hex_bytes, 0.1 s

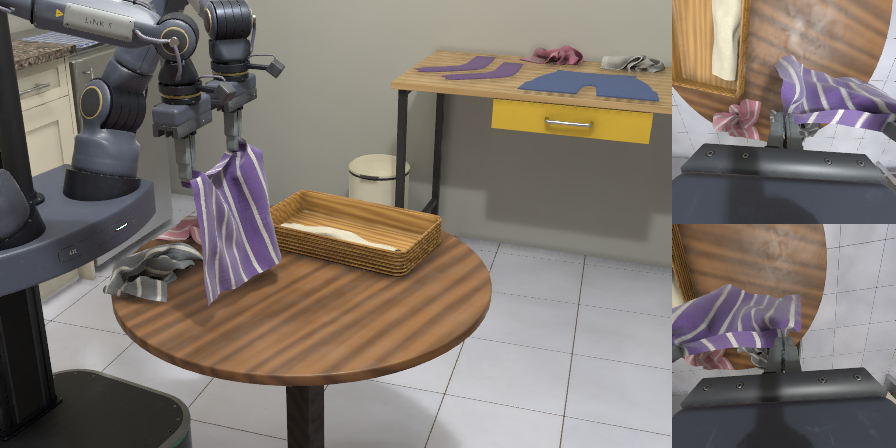R -249 458 1310, 1 100 0, -36 0 -93, 2. L -188 457 1464, 0 100 0, -36 0 -93, 2. Camera 731, 0 39 92, 100 0 0

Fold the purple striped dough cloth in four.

7DC7FF7B6801803850F447FE7FB7B47FE800838FFF
